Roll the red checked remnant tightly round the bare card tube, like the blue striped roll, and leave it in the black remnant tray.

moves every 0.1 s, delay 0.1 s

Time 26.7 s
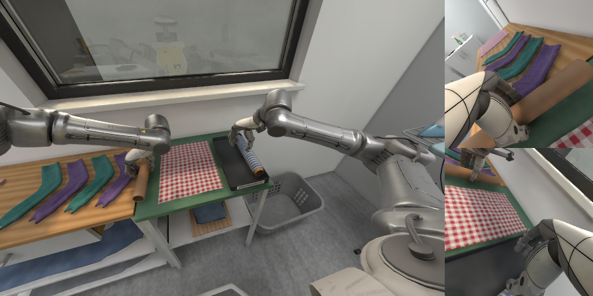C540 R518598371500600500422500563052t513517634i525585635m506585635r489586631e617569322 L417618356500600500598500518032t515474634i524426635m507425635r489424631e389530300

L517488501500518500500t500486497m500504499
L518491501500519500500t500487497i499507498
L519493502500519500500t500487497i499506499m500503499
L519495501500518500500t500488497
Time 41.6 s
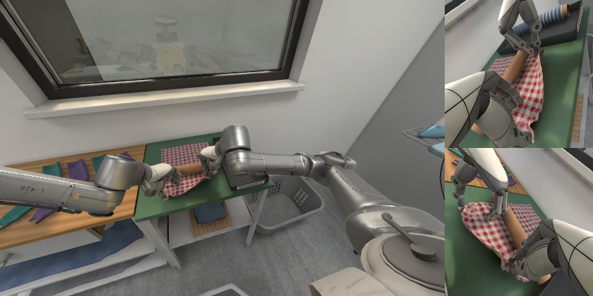C540 R486615350501600500422500563000t517543635i526554636m505552636r489551632e591591332 L450621334500600500457500410052t513484634i524415635m506415635r489414631e366531278

Rt506542477 L500505499
Rt506542477 L500504499
Rt506542477 L500503499
Rt506542477
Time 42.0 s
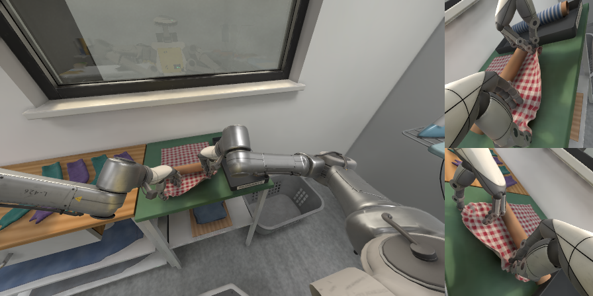C540 R486615350501600500422500563000t517543635i526554636m505552636r489551632e591591332 L450623334500600500457500410052t513483634i524415635m506415635r489414631e366534279

Rt506542477
Rt506542477 Li501499501m501499501
R500499499t506542477
Rt506542477 Lt500499500i500501501m501501501r500501500
Rt506542477 L501502499t501495500i500504500m500504500r500505500
Rt506542477 L502502500i500506500m500505500
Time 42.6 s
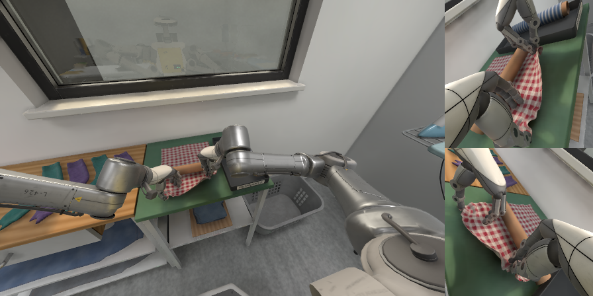C540 R486615350501600500422500563000t517543635i526554636m505552636r489551632e590591332 L450623334500600501457501410051t513483634i525416636m507415635r489414631e365534279

Rt506542477 L502502501t501495500i500506500m500505500r500505500
Rt506542477 L502502501t501496500i500506500m500505500r500505500
Rt506542477 Lt501496500i500506500m500505500r500505500
Rt506542477 L501502500t501496500i500506500m500505500r500505500
